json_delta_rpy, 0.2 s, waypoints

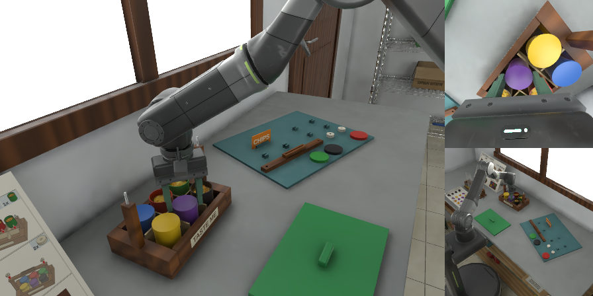R 692 171 90, 0 0 -100, 64 77 0, 59. Base. Camera 299 574 526, 50 -72 -48, -84 -54 -5

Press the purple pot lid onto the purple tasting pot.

{"arm": {"position": {"x": -0.7, "y": 0.3, "z": -0.1}, "rotation": {"roll": 0.1, "pitch": 0.0, "yaw": 0.0}, "grip": 0.62}, "base": {"forward": 0.0, "left": -0.1, "turn_left": 0.0}}
